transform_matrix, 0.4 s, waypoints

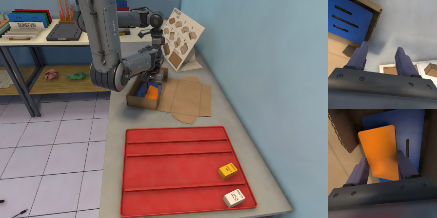R 231 51 34, 0 -1 -100, -91 42 0, 61. L 297 287 113, 0 0 -100, 17 99 0, 60. Base. Camera 57 -770 657, 21 72 -66, 97 -24 5
right matrix: -0.421 -0.907 -0.005 0.231 -0.907 0.421 -0.011 0.051 0.012 0.000 -1.000 0.034; gripper: 0.061
left matrix: -0.985 0.172 0.001 0.297 0.172 0.985 0.003 0.287 0.000 0.004 -1.000 0.113; gripper: 0.060
base: 0.000 0.000 0.000

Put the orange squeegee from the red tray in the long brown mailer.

right matrix: -0.420 -0.907 -0.002 0.231 -0.907 0.420 -0.007 0.051 0.008 -0.001 -1.000 0.020; gripper: 0.074
left matrix: -0.986 0.169 0.001 0.297 0.169 0.986 0.010 0.287 0.001 0.010 -1.000 0.113
